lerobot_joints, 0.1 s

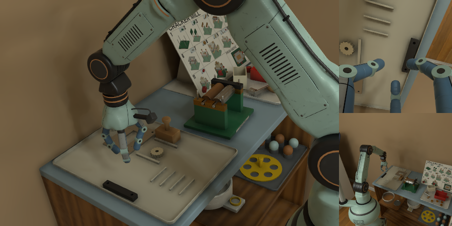R joints 14 24 99 2 50 -66, 471 -125 118, -1 -1 -100, 63 78 -1, 43, tips 0 -30 146, 25 15 147, -25 15 146. Torso joints 279. Base. Camera 113 622 713, 25 -82 -52, -97 -24 -9
{"j1.pos": 14.4, "j2.pos": 23.8, "j3.pos": 99.1, "j4.pos": 1.8, "j5.pos": 50.2, "j6.pos": -66.3, "grip.pos": 30, "thumb_x.pos": 0.0, "thumb_y.pos": -29.7, "thumb_z.pos": 146.2, "index_x.pos": 25.3, "index_y.pos": 15.0, "index_z.pos": 146.6, "middle_x.pos": -25.3, "middle_y.pos": 14.6, "middle_z.pos": 146.5, "t1.pos": 278.6, "forward.pos": 0.0, "left.pos": 0.0, "turn_left.pos": 0.0}

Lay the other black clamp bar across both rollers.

{"j1.pos": 10.5, "j2.pos": 27.0, "j3.pos": 98.8, "j4.pos": 1.3, "j5.pos": 47.0, "j6.pos": -74.2, "grip.pos": 30, "thumb_x.pos": 0.0, "thumb_y.pos": -29.9, "thumb_z.pos": 146.2, "index_x.pos": 25.5, "index_y.pos": 15.0, "index_z.pos": 146.5, "middle_x.pos": -25.4, "middle_y.pos": 14.7, "middle_z.pos": 146.4, "t1.pos": 278.5, "forward.pos": -0.3, "left.pos": -0.1, "turn_left.pos": 0.0}
